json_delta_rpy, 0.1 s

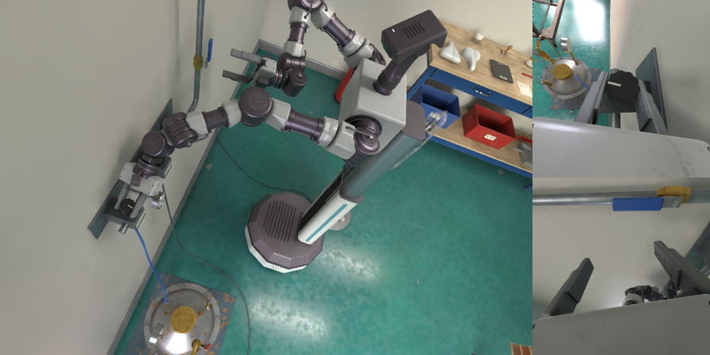R 551 97 1401, 95 27 13, 19 -20 -96, 104. L 678 594 1175, 15 76 -64, 98 -19 0, 42. Camera 376 887 2075, -6 -54 -84, -94 -26 23

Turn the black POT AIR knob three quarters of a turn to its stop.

{"right": {"position": {"x": 0.3, "y": -0.4, "z": -0.1}}, "left": {"position": {"x": 1.5, "y": -0.7, "z": -0.3}, "rotation": {"roll": 0.0, "pitch": 0.0, "yaw": -9.5}, "grip": 0.31}}
